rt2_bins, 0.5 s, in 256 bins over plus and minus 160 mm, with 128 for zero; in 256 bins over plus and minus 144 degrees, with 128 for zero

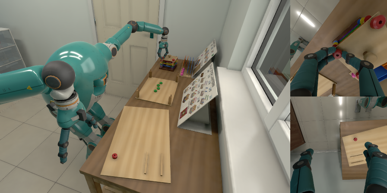R 365 -471 251, 0 0 -100, 0 100 0, 126, tips 0 -75 146, 12 74 147, -12 74 147. L 384 713 122, 1 0 -100, 76 65 1, 13, tips 0 15 145, 12 -14 146, -12 -16 146. Base. Camera 667 -733 666, -24 78 -57, 95 31 3

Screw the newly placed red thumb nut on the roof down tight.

0 128 128 128 128 128 128 0 128 128 128 128 128 128 128 128 128 129 126 129 128 128 102 255 128 128 128 128 128 128 128 128 128 128 128 128
